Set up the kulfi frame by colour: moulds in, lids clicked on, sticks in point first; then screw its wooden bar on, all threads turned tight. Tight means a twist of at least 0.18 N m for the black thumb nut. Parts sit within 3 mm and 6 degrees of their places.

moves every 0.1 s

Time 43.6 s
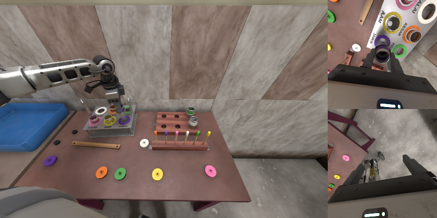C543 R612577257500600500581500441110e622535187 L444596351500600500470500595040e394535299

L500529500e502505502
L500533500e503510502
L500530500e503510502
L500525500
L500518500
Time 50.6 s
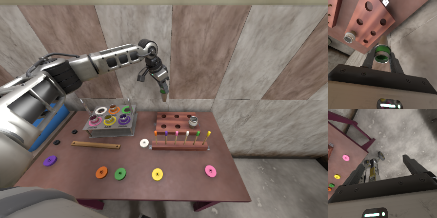C543 R612577257500600500581500441110e622535187 L497582374529594518449500586039e425536318

L447499506500504500500
L447500506500504500500
L447501504500504500500
L447503503500504500500
L448508500500503501500
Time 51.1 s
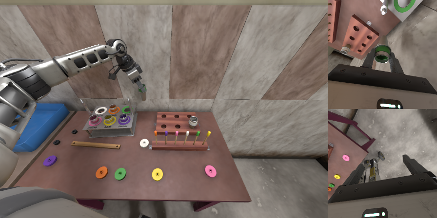C543 R612577257500600500581500441110e622535187 L467582377531594516456500590039e408537310

L449513497500503501500
L451518493500504500500
L455521490500503500500
L465520490500502500500
L476516492500502500500
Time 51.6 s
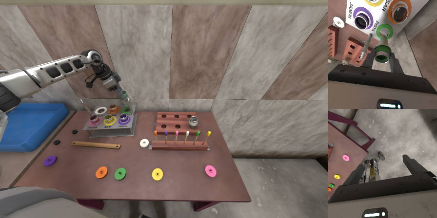C543 R612577257500600500581500441110e622535187 L443591373531594514460499592039e394540299

L488509495
L496503498
hold
hold
hold
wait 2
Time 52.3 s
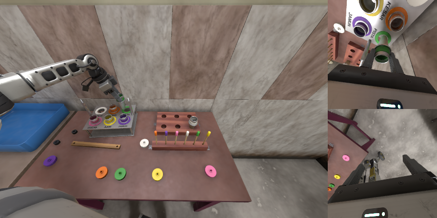C543 R612577257500600500581500441110e622535187 L438594371532594514462499592039e393540298

L507507502e504499505
L513515504499500500500
L510525503
L505533502
L501534500
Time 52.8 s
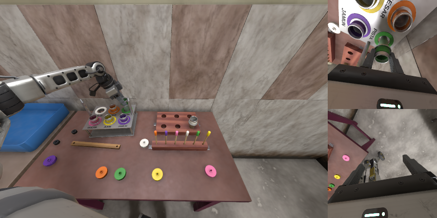C543 R612576257500600500581500441110e622535187 L442602372531594513462500592039e396543300

L500528500
L500520500
L500513500
L500506500
hold
